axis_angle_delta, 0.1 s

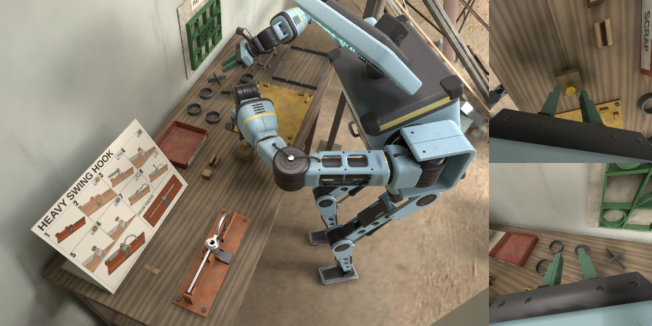R 514 -440 168, 81 -7 -58, -8 -100 0, 30. L 475 -101 85, -1 0 -100, 50 -86 -1, 36. Base. Camera 604 755 1001, -9 -63 -77, -99 14 1

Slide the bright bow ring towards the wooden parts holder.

right position: 0.0 0.0 0.0
left position: 0.6 1.4 2.2; rotation: 0.49 -0.73 0.47 2.7
base: 0.0 0.0 0.0
